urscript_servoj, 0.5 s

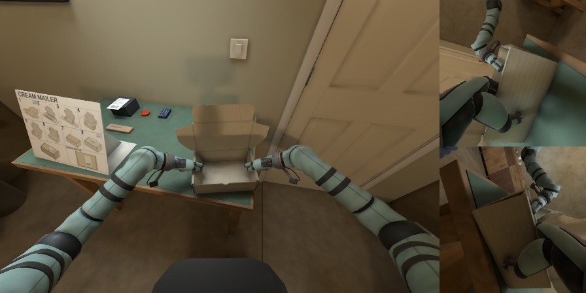R joints 33 46 -32 98 106 -60 -62, 494 -136 26, 40 25 -88, -13 97 22, 5, tips 10 31 103, 18 49 105, 4 50 104. L joints 29 36 -24 104 94 -68 -50, 484 103 39, 41 -24 -88, 8 97 -23, 15, tips 11 -33 101, 17 -61 106, 3 -60 105. Torso joints 232. Base. Head 0 40. Camera 144 -1 555, 67 0 -74, 0 -100 0
servoj([0.5845, 0.8081, -0.5578, 1.7118, 1.8450, -1.0497, -1.0838]) # right
rq_move(238) # right
set_thumb([0.010, 0.031, 0.103]) # right
set_index([0.018, 0.049, 0.105]) # right
set_middle([0.004, 0.050, 0.104]) # right
servoj([0.5078, 0.6343, -0.4171, 1.8125, 1.6329, -1.1951, -0.8706]) # left
rq_move(208) # left
set_thumb([0.011, -0.033, 0.101]) # left
set_index([0.017, -0.061, 0.106]) # left
set_middle([0.003, -0.060, 0.105]) # left
set_torso([0.232])
set_base([0.000, 0.000, 0.0000])
set_head([-0.0012, 0.6997])

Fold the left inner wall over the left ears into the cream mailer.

servoj([0.5764, 0.7962, -0.5555, 1.6956, 1.8468, -1.0474, -1.1190]) # right
rq_move(254) # right
set_thumb([0.014, 0.039, 0.100]) # right
set_index([0.017, 0.043, 0.103]) # right
set_middle([0.004, 0.049, 0.104]) # right
servoj([0.5191, 0.6417, -0.4496, 1.8163, 1.5460, -1.2157, -0.7974]) # left
rq_move(254) # left
set_thumb([0.015, -0.043, 0.098]) # left
set_index([0.017, -0.044, 0.102]) # left
set_middle([0.004, -0.051, 0.103]) # left
set_torso([0.230])
set_base([0.000, 0.000, 0.0003])
